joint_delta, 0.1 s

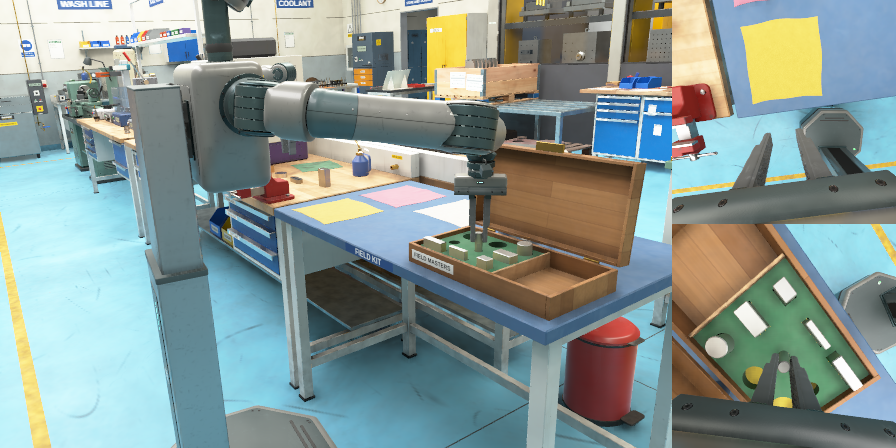R joints 82 43 -97 95 83 -79 2, 626 -267 81, -1 0 -100, -78 62 0, 19. L joints 100 89 -91 137 -83 96 -123, 360 440 248, 0 0 -100, 15 -99 0, 41. Torso joints 797. Base. Camera -264 -1387 566, 38 88 -30, 91 -41 -5

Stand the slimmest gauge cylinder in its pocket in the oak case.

R495499499496496504499482
